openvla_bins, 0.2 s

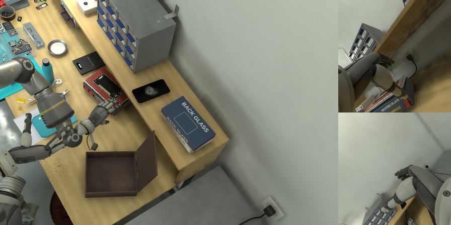R -289 25 895, 23 -83 50, 95 30 5, 81, tips 13 -10 103, 18 89 104, 3 90 105, -11 90 102, -24 88 86. L -231 3 1532, 42 -17 89, -54 75 39, 81, tips 13 9 104, 18 -89 104, 3 -89 105, -11 -90 102, -23 -87 86. Camera 1466, 16 -48 -86

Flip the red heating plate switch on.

128 128 128 128 128 128 255 128 128 128 128 128 128 128 128 128 128 128 128 128 128 128 135 145 100 127 126 129 255 128 128 128 128 128 128 128 128 128 128 128 128 128 128 128
